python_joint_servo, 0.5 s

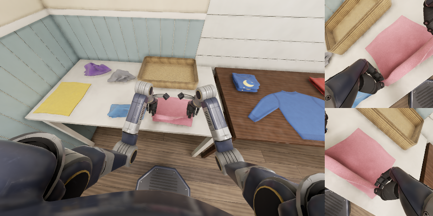R joints 13 32 -35 89 15 -101 22, 476 -109 76, -40 2 -92, 92 5 -40, 1, tips 15 41 125, 22 57 125, 4 56 125, -13 51 121, -28 53 109. L joints -10 26 0 92 0 -102 8, 470 117 72, -39 -1 -92, -92 7 38, 1, tips 14 -35 125, 20 -50 126, 4 -52 126, -12 -47 121, -27 -49 109. Torso joints 612. Base. Head 8 55. Camera 105 10 662, 57 8 -82, 14 -99 0
right.servo_j([0.227, 0.551, -0.603, 1.559, 0.269, -1.769, 0.389])
right.gripper.move(0.001)
right.move_thumb(0.015, 0.041, 0.125)
right.move_index(0.022, 0.057, 0.125)
right.move_middle(0.004, 0.056, 0.125)
right.move_ring(-0.013, 0.051, 0.121)
right.move_little(-0.028, 0.053, 0.109)
left.servo_j([-0.180, 0.445, -0.007, 1.599, 0.005, -1.788, 0.136])
left.gripper.move(0.001)
left.move_thumb(0.014, -0.035, 0.125)
left.move_index(0.020, -0.050, 0.126)
left.move_middle(0.004, -0.052, 0.126)
left.move_ring(-0.012, -0.047, 0.121)
left.move_little(-0.027, -0.049, 0.109)
torso.move(0.612)
base.move(0.000, 0.000, 0.000)
head.move(0.139, 0.958)

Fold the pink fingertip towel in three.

right.servo_j([0.138, 0.727, -0.555, 1.188, 0.377, -1.756, 0.358])
right.gripper.move(0.000)
right.move_thumb(0.016, 0.056, 0.119)
right.move_index(0.021, 0.050, 0.123)
right.move_middle(0.005, 0.051, 0.123)
left.servo_j([-0.168, 0.628, 0.003, 1.246, 0.022, -1.809, 0.120])
left.gripper.move(0.000)
left.move_thumb(0.016, -0.055, 0.118)
left.move_index(0.020, -0.041, 0.122)
left.move_middle(0.005, -0.046, 0.123)
head.move(0.139, 0.957)
